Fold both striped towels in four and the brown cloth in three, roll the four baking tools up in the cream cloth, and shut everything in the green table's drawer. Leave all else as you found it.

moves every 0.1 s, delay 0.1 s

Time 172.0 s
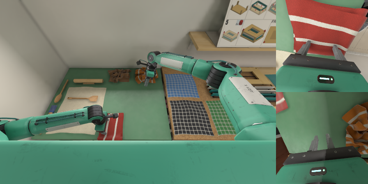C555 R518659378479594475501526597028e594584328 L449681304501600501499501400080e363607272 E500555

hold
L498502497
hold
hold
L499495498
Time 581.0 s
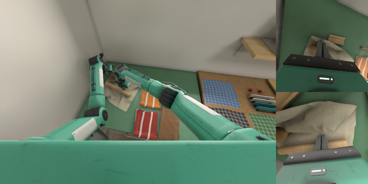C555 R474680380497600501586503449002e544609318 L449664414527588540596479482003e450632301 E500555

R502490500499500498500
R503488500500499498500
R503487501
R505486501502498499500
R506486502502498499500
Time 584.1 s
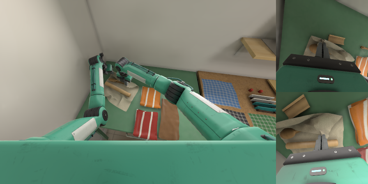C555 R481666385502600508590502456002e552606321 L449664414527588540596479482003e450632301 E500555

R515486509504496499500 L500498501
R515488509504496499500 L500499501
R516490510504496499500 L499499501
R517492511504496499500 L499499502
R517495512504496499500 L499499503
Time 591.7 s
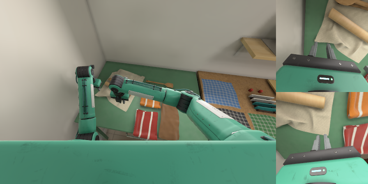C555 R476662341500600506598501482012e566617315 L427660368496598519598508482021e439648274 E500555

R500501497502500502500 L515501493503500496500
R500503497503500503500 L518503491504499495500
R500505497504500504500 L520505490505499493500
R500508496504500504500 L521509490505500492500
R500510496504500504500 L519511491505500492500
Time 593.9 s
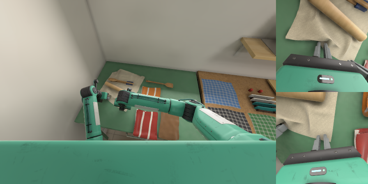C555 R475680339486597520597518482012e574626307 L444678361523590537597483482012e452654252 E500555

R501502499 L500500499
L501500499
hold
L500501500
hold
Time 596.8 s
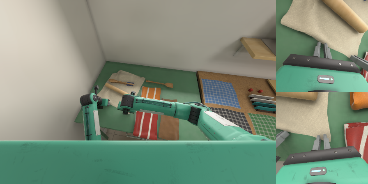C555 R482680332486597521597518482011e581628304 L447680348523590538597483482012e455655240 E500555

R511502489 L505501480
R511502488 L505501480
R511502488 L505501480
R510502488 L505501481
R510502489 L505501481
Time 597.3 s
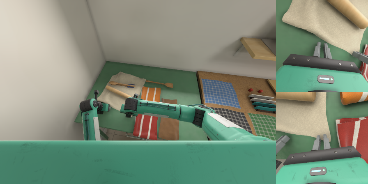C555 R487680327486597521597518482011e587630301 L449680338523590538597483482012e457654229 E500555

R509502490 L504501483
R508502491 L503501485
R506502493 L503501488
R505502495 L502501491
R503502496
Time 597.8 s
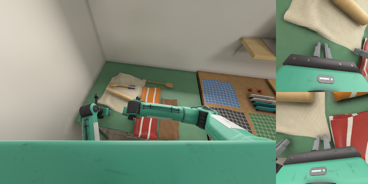C555 R490680324486597521597518482011e590630299 L450680332523590538597483482012e458653223 E500555

hold
L501501498
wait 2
L499497500
L497495502
L494490506
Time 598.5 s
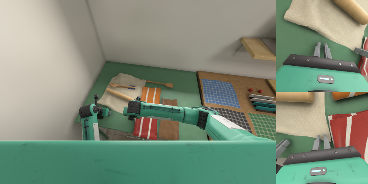C555 R491680323486597521597518482011e590630299 L450679331523590537597483482012e458653222 E500555

L492487508499500500500
L488487511499500501500
L484490514499500502500
L481494516500500504500
L481496518500500505500
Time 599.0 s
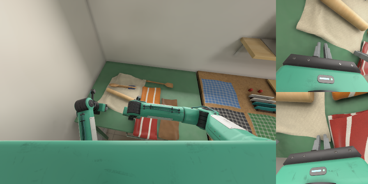C555 R491680323486597521597518482011e591630299 L443674338520591536597486482012e453655232 E500555

L481497518500500506500
L481498518500500506500
L481498517500500505500
L481498517500500505500
L483499515500500505500
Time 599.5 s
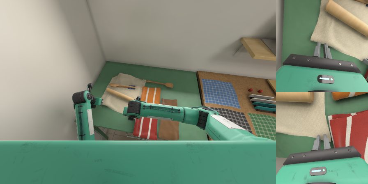C555 R491680323486597521597518482011e591630299 L434673347512593536598494482012e446656241 E500555

L486499512500500504500
L490499509
L493499506501500502500
L496499503
hold
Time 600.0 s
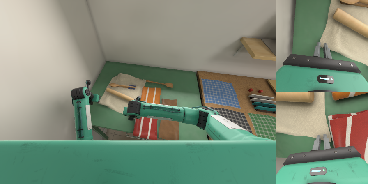C555 R491680323486597521597518482011e591630299 L428673353507593536598500482012e442655247 E500555

L500499499500500500500
hold
L501499500500500500530
L502499501
L503499501499500500500
L505499502
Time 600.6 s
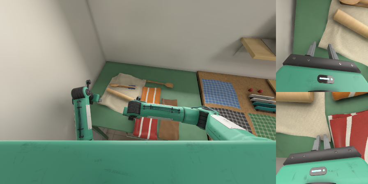C555 R491680323486597521597518482011e591630299 L428673353507593536598500482042e441655248 E500555

L506499504498500501500
L508500505497500501500e506498511
L509500506497500500500e506498512
L509500506497500500500e505498512
L509501506497500501500
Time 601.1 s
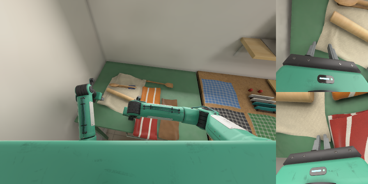C555 R491680323486597521597518482011e591630299 L432673356506595532598500482042e443655252 E500555

L509502506496501501500
L508503506496501501500
L506505504495500501500
L505506503495500501500
L503507502497500501500
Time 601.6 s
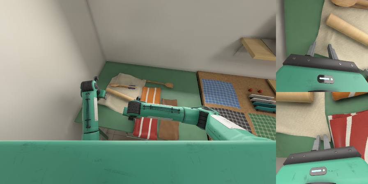C555 R491680323486597521597518482011e591630299 L436676359505597524598500482042e445654258 E500555

L501507501
L500506500
L500504499
hold
L500500499
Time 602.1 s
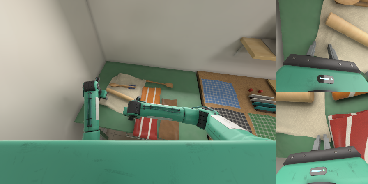C555 R491680323486597521597518482011e591630299 L436679360504597522598500482042e445653259 E500555

hold
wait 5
L500500499
L500501499
L500502499
hold
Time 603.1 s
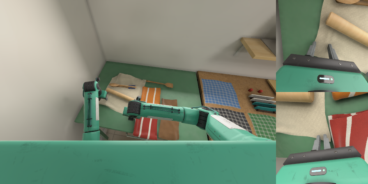C555 R491680323486597521597518482011e591630299 L436680360504597522598500482042e445653259 E500555

L500501500
L500502500
hold
hold
L500501499
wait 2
L500501499499500500497
hold
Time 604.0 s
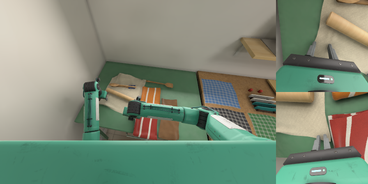C555 R491680323486597521597518482011e591630299 L436680360504597522598500482042e444653259 E500555

L500501499500500499497
hold
L501501499500500500497
hold
L501502499500500500497
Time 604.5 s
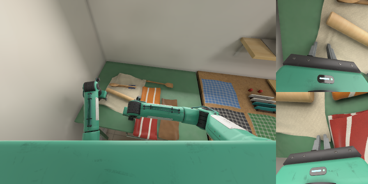C555 R491680323486597521597518482011e591630299 L436680360504597522598500482034e444653259 E500555

hold
L501501499500500499497
hold
L500501499500500500497
hold
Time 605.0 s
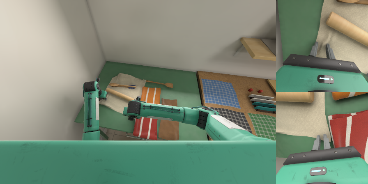C555 R491680323486597521597518482011e591630299 L436680360504597522598500482028e444653259 E500555

L501502499500500500497
hold
L501501499500500499497
hold
L500502499500500500497
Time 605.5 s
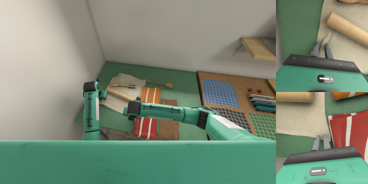C555 R491680323486597521597518482011e591630299 L436680360504597522598500482020e444653259 E500555

hold
L501501499500500500497
hold
L501501499499500499497
hold
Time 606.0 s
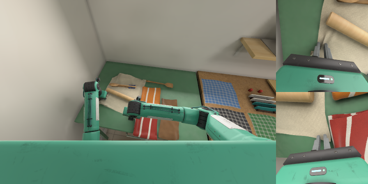C555 R491680323486597521597518482011e591630299 L436680360504597522598500482012e444653259 E500555

L500502499500500500497
hold
L500501499500500500497
hold
L500501499
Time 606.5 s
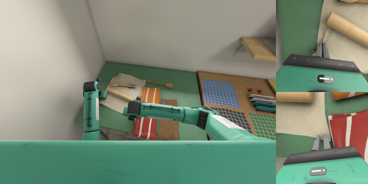C555 R490680323486597521597518482011e590630299 L436680360504597522598500482002e444653259 E500555

hold
L500502499
hold
L500501499
hold
hold
L500502499
hold
L500501499
hold
hold
hold
L500502499
hold
L500501499
hold
hold
L500502499
hold
L500501499
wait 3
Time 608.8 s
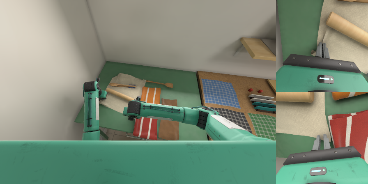C555 R491680323486597521597518482011e591630299 L436680360504597522598500482002e444653259 E500555

L500499499500500500497
L500497499
L500495499
L500492499500500500505
L501489499
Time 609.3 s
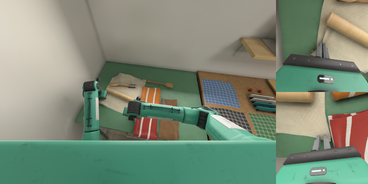C555 R491680323486597521597518482011e591630299 L436679360504597522598500481002e444653259 E500555

L500487499
L500487499
L499488498499500500500
L499489497498500501500
L499490497498500501500
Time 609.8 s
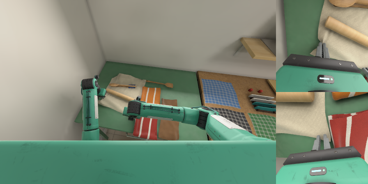C555 R491680323486597521597518482011e591630299 L436673359504598521598500481002e444653261 E500555

L499492498
L499495498499500500500
hold
hold
L500499499
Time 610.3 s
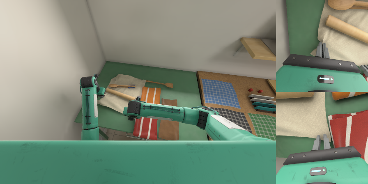C555 R491680323486597521597518482011e591630299 L435671359504598519598500481002e444652262 E500555

hold
hold
hold
hold
hold
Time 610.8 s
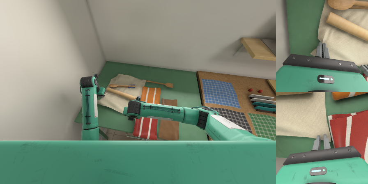C555 R491680323486597521597518482011e591630299 L435671359504598519598500481002e444652262 E500555

hold
hold
hold
hold
L499499498
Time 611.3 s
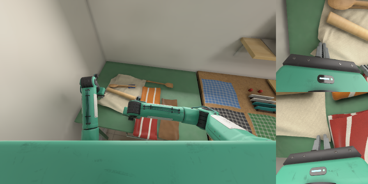C555 R491680323486597521597518482011e591630299 L435671359504598519598500481002e444652262 E500555

L498499496
L496499494501499500500
L495499492
L494500490501500500500
L494500490502500500500
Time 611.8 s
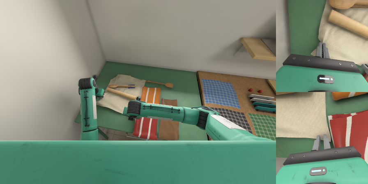C555 R491680323486597521597518482011e591630299 L434671356504598520598500482002e443653260 E500555

L493500489
L493500489501500500500
L493500489501500500500
L493500489502500500500
L493501489502500500500
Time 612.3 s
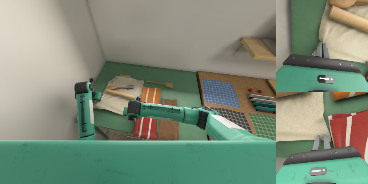C555 R491680323486597521597518482011e591630299 L430671351504597522598500482002e442654254 E500555

L493501489502500500500
L494501490
L495500492501500500500
L496500493501500500500
L496500495
